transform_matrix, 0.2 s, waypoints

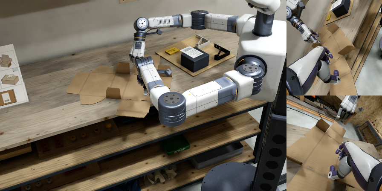R 625 -105 88, 0 0 -100, -12 99 0, 29, tips 15 16 107, 16 78 108, 6 43 74, -10 40 66, -22 39 59. L 516 123 108, 10 10 -99, -20 98 8, 29, tips 16 -16 107, 16 -78 108, 6 -44 75, -9 -40 66, -21 -39 60. Base. Camera 73 1402 1121, 27 -75 -61, -95 -32 -3
right matrix: -0.993 -0.122 0.003 0.625 -0.122 0.993 0.000 -0.105 -0.003 0.000 -1.000 0.088; gripper: 0.029; thumb: 0.015 0.016 0.107; index: 0.016 0.078 0.108; middle: 0.006 0.043 0.074; ring: -0.010 0.040 0.066; little: -0.022 0.039 0.059
left matrix: -0.975 -0.197 0.100 0.516 -0.187 0.977 0.100 0.123 -0.117 0.079 -0.990 0.108; gripper: 0.029; thumb: 0.016 -0.016 0.107; index: 0.016 -0.078 0.108; middle: 0.006 -0.044 0.075; ring: -0.009 -0.040 0.066; little: -0.021 -0.039 0.060
base: 0.000 0.000 0.000

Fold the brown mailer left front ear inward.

right matrix: -0.993 -0.122 0.005 0.619 -0.122 0.992 -0.027 -0.082 -0.001 -0.027 -1.000 0.112; gripper: 0.030; thumb: 0.015 0.016 0.108; middle: 0.006 0.043 0.075; little: -0.021 0.039 0.059
left matrix: -0.969 -0.191 0.154 0.489 -0.183 0.981 0.066 0.086 -0.164 0.036 -0.986 0.108; ring: -0.010 -0.040 0.067; little: -0.021 -0.039 0.059
